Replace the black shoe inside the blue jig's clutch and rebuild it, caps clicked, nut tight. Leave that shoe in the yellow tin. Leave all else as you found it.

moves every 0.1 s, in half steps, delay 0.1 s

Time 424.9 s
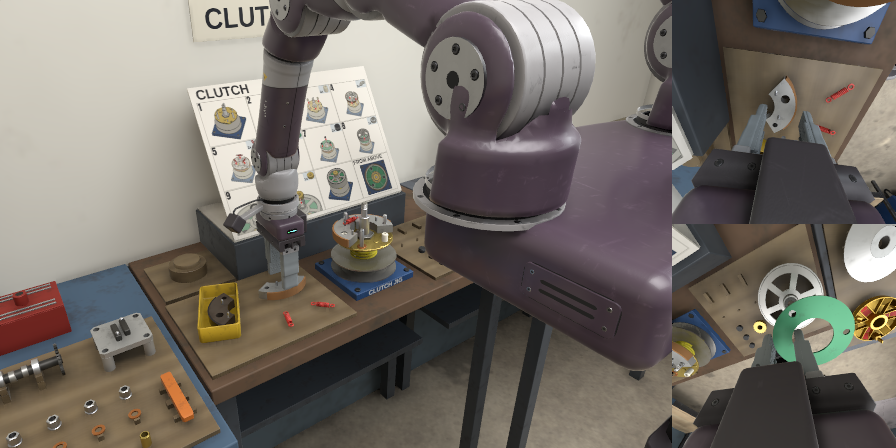C527 R568597495500600500593500538029e583481462 L474625440500600500553501415047e492506411

L502510496
hold
hold
L500498500500500500460
L500498500500500500460
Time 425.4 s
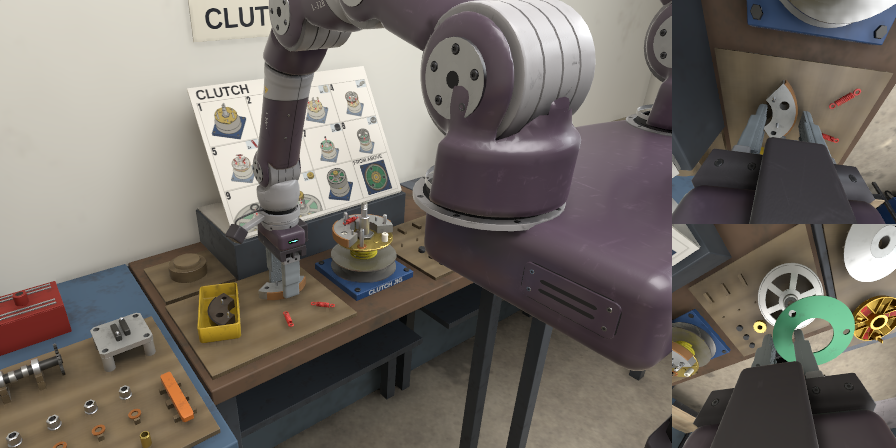C527 R568597495500600500593500538029e583481462 L474628440500600501553501415047e492509411

L500498497500500500460
L500498497500500500490
L500498497500500500490
L502498499500500500490
hold
hold
L499498498
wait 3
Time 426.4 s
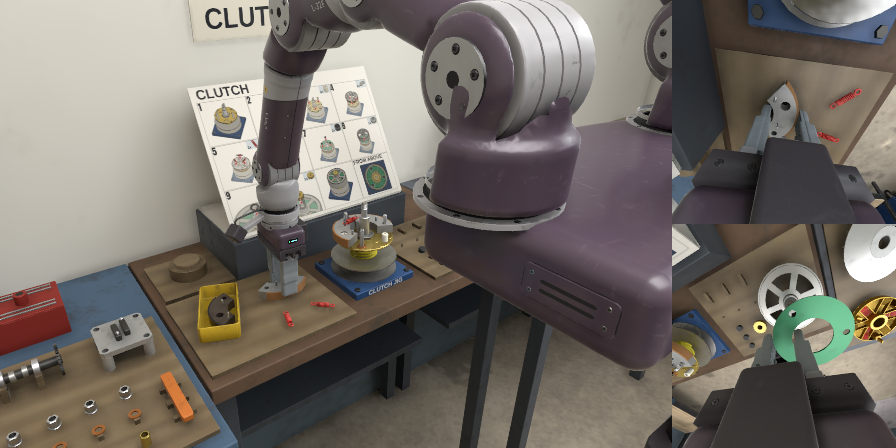C527 R568597495500600500593500538029e583481462 L474628440500600500553500415037e492509411

L502486499
L502470499
L504452499
L509436498
L514420502500498500500
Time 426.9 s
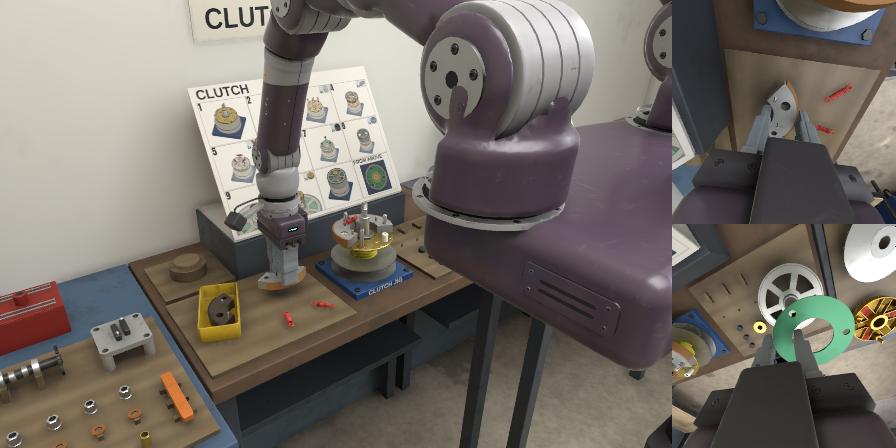C527 R568597495500600500593500538029e583481462 L475619440499600501553501415037e493501410

L521408504
L529400506
L536398508499498498500
L550408513499496498500
L565422516
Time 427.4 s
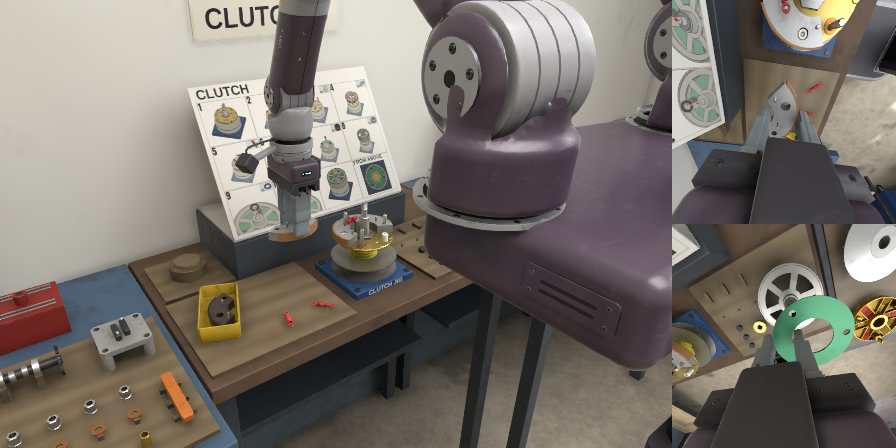C527 R568597495500600500593500538029e583481462 L483594442499600501555501417037e502480406

L583442521500498500500
L596460525500498500500
L602478526499496498500
L599492526
L583508521
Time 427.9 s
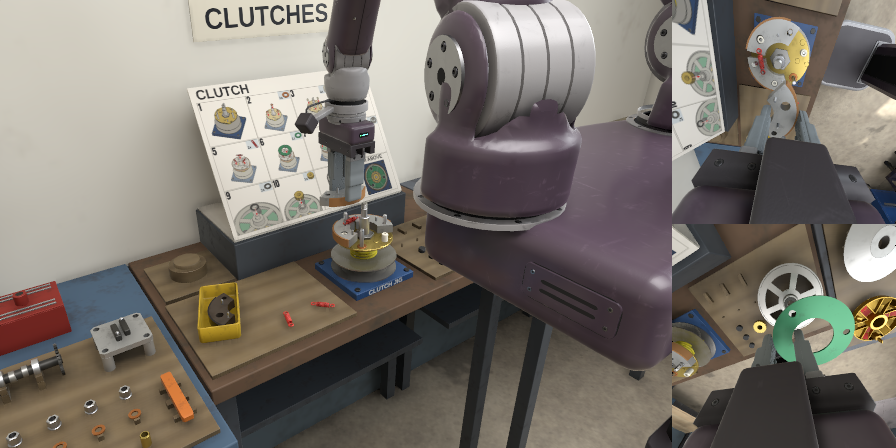C527 R568597495500600500593500538029e583481462 L505585448499600500557501418037e515472406

L565522516502498499500
L542540509
L522552503
L508546501
L503530498
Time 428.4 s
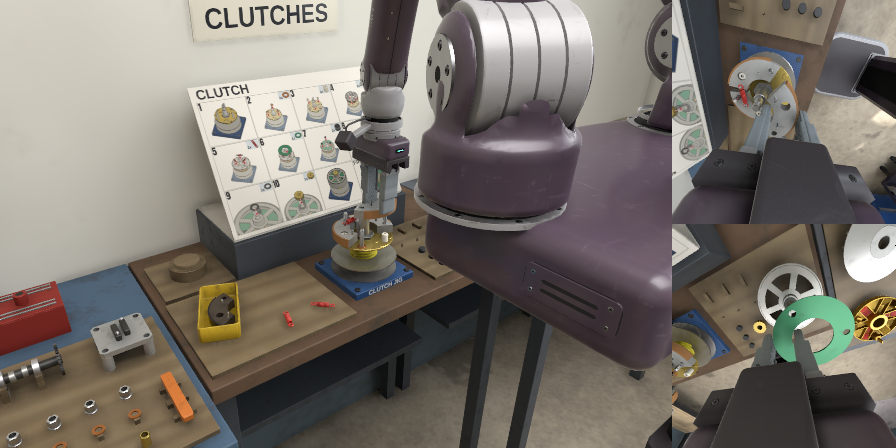C527 R568597495500600500593500538029e583481462 L517596451499600500558501419037e523480413

L500512497502500499500
hold
hold
hold
hold
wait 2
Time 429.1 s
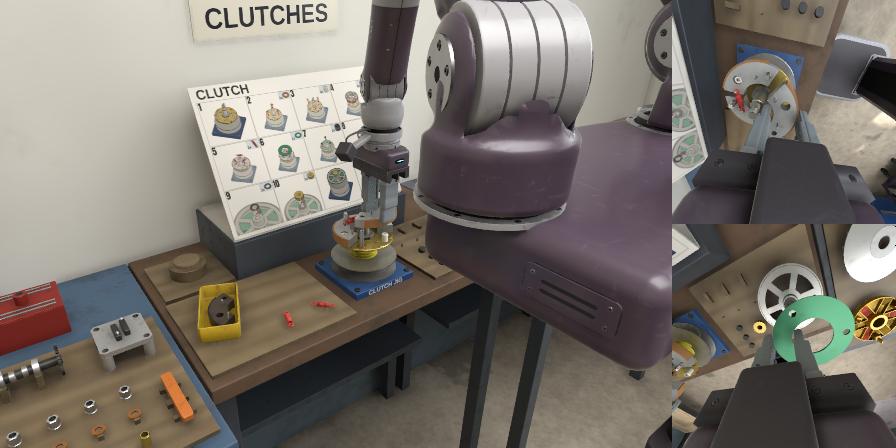C527 R568597495500600500593500538029e583481462 L518598451500600501558501419037e523481413

L500500497
L500502497
L500506497
L499508498
L499510498
L500510497
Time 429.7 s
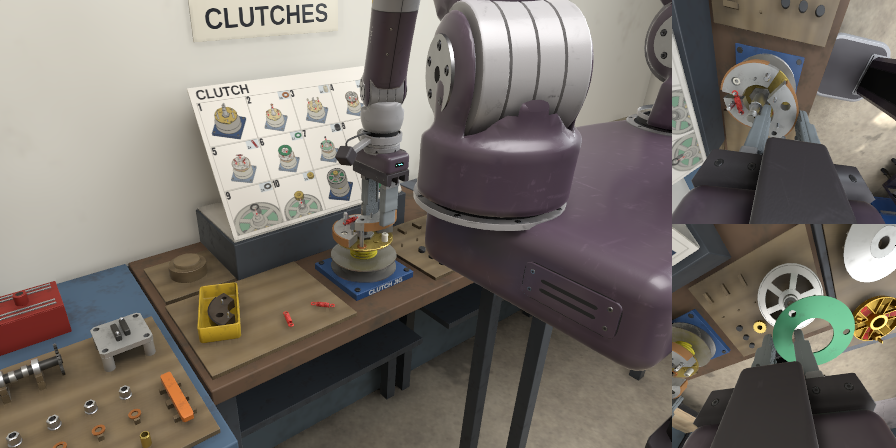C527 R568597495500600500593500538029e583481462 L518599451500600501558501419037e523483414

hold
hold
hold
L499506498
L499516498
L500526497
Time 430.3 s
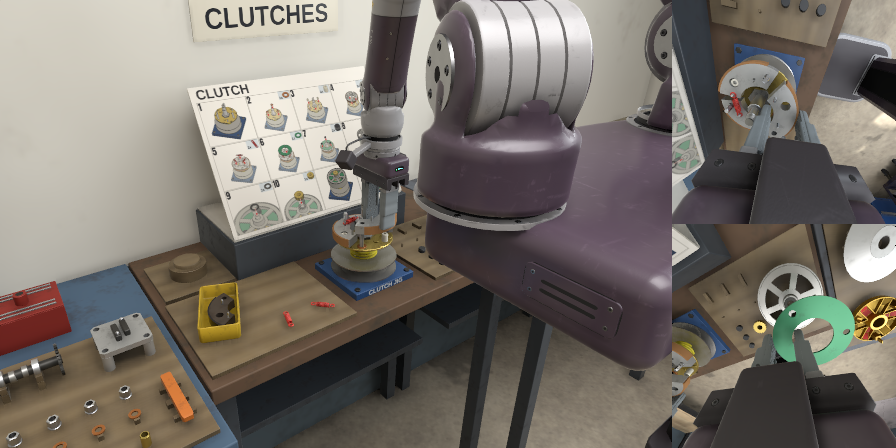C527 R568597495500600500593500538029e583481462 L518601451500600501558501419037e522484415

L500530497
L500524497
L499516496
L499508496
L500502497
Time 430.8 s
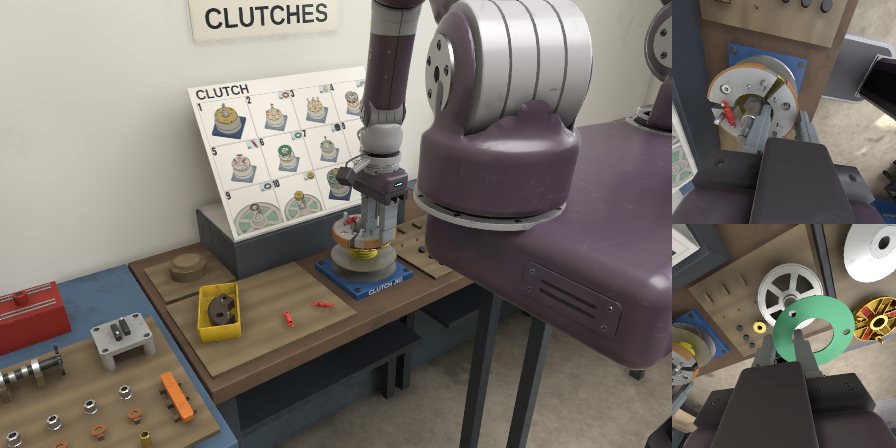C527 R568597495500600500593500538029e583481462 L517608451500600501558501419037e522490417

hold
hold
L500500497500498500510
L500498497500498500505
hold
